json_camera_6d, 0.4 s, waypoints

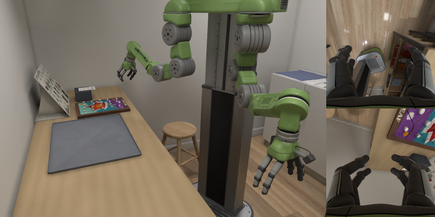R -262 -217 1759, -31 67 68, -77 24 -59, 50, tips 18 -33 147, 18 33 147, -18 33 146, -18 -33 147. L 362 225 791, 1 93 36, -91 16 -38, 126, tips 18 74 147, 18 -74 147, -18 -74 147, -18 74 147. Base. Camera 601, -1 -93 -37
{"right": {"position": [-0.262, -0.217, 1.759], "rotation": [0.554, 0.704, -0.444, -0.773, 0.239, -0.587], "gripper": 0.050, "thumb": [0.018, -0.033, 0.147], "index": [0.018, 0.033, 0.147], "middle": [-0.018, 0.033, 0.146], "ring": [-0.018, -0.033, 0.147]}, "left": {"position": [0.362, 0.225, 0.791], "rotation": [0.411, 0.328, -0.851, -0.912, 0.160, -0.379], "gripper": 0.126, "thumb": [0.018, 0.074, 0.147], "index": [0.018, -0.074, 0.147], "middle": [-0.018, -0.074, 0.147], "ring": [-0.018, 0.074, 0.147]}, "base": [0.000, 0.000, 0.000]}

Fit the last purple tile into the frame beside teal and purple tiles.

{"done": true}
